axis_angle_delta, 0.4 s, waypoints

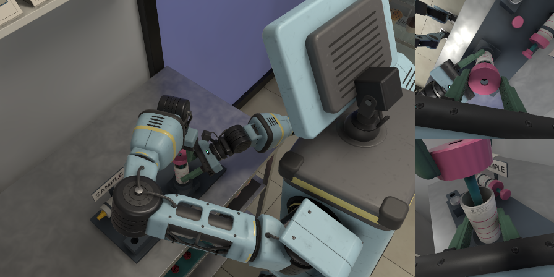R 430 113 113, 48 81 -34, 86 -51 0, 43. L 428 115 216, 0 -1 -100, 96 28 0, 53. Base. Camera -29 592 1182, 35 -48 -80, -81 -58 -1

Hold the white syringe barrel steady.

right position: 0.1 0.0 0.0; rotation: -0.31 -0.05 -0.95 0.1; gripper: 3.3
left position: 0.0 0.0 -2.5; rotation: -0.62 -0.73 -0.28 0.1; gripper: 4.4
base: 0.0 0.0 0.0
